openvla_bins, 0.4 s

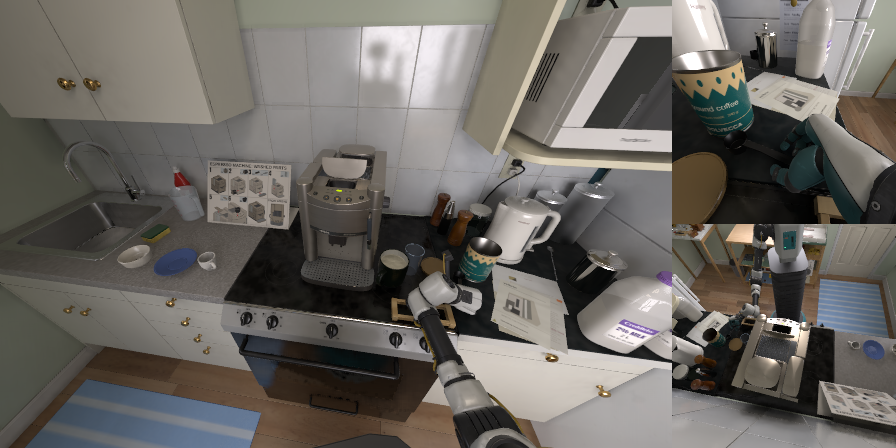R 423 242 763, 22 33 92, 94 17 -29, 15, tips 17 26 124, 15 68 125, 6 44 74, -10 40 66, -22 39 60. Base. Camera 1575, 0 -80 -60

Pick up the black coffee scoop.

128 128 128 128 128 128 26 128 132 128 128 125 128 128 128 128 128 128 128 128 128 128 128 128 128
